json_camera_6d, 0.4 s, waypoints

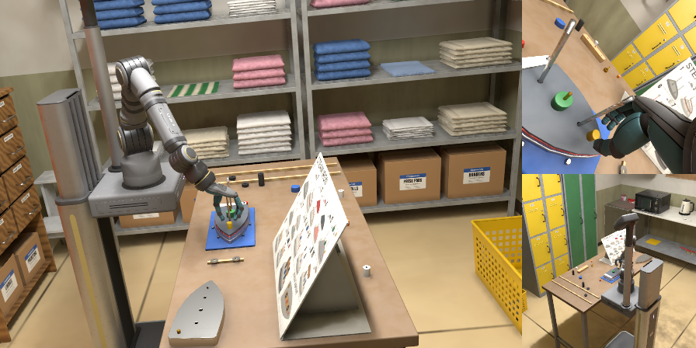R -93 124 1510, 9 95 30, 100 -9 -2, 24, tips 12 21 104, 20 58 105, 5 58 105. Base. Camera 728, -9 -93 -36
{"arm": {"position": [-0.093, 0.124, 1.510], "rotation": [-0.005, -0.297, 0.955, 0.996, -0.089, -0.022], "gripper": 0.024, "thumb": [0.012, 0.021, 0.104], "index": [0.020, 0.058, 0.105], "middle": [0.005, 0.058, 0.105]}, "base": [0.000, 0.000, 0.000]}

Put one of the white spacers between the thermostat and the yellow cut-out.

{"arm": {"position": [-0.101, 0.038, 1.477], "rotation": [-0.004, -0.299, 0.954, 0.996, -0.088, -0.023], "gripper": 0.025, "thumb": [0.012, 0.021, 0.104], "index": [0.020, 0.058, 0.106], "middle": [0.005, 0.058, 0.105]}, "base": [0.000, 0.000, 0.000]}
